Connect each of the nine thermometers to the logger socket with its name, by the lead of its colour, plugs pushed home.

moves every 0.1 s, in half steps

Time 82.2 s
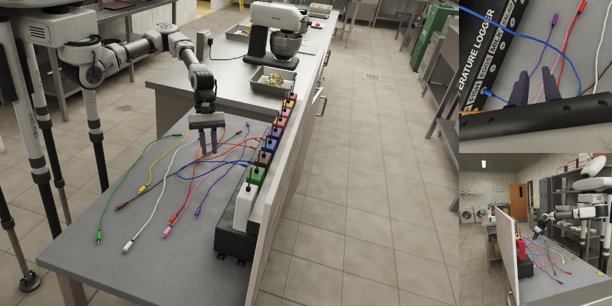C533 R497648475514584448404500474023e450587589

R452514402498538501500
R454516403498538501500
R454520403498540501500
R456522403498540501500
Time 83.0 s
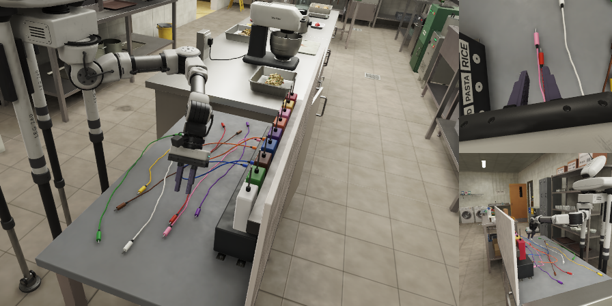C533 R480657436485583447404500527023e473599559

R473542423498526501500
R482540443500516500500
R490528470
R496516487
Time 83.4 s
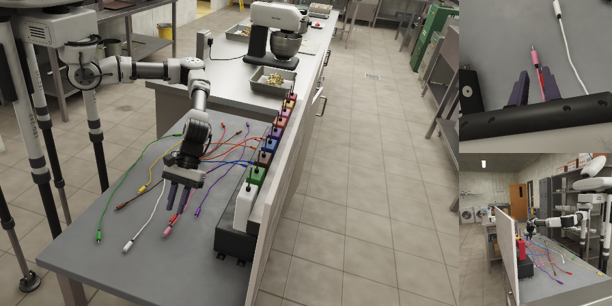C533 R476664426479583448407500537023e478605546

hold
hold
hold
R496508487
R491518471
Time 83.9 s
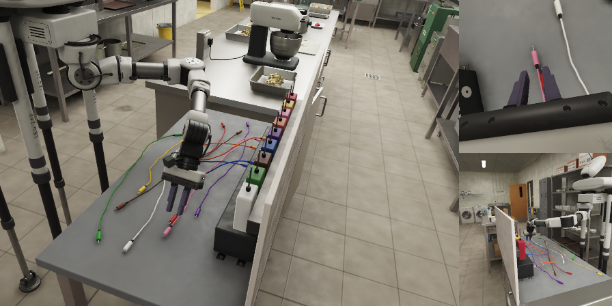C533 R476665425480583448407500536023e478605545

R486528464
R488532468
R490530476
R493528485
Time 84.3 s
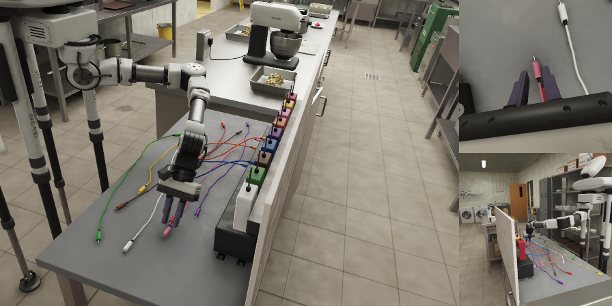C533 R473671419480583448407500536023e479608539

R496524493
R499516496
R499508498
hold
